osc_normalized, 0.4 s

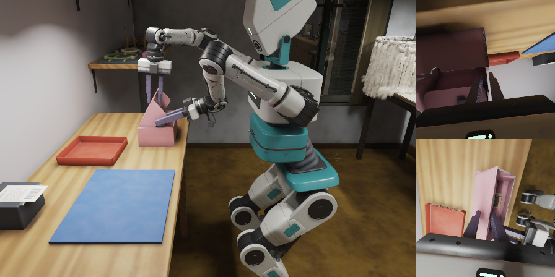R 538 -114 975, 8 0 -100, -99 6 -8, 32. L 520 -38 910, 94 -5 -34, 4 100 -2, 20. Base. Camera 419 1142 1351, -8 -91 -40, -100 8 0

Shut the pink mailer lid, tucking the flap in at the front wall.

[0.000, 0.000, 0.000, 0.000, 0.000, 0.000, 0.51, -0.082, 0.005, 0.036, 0.003, 0.040, 0.000, 0.69, 0.000, 0.000, 0.000]
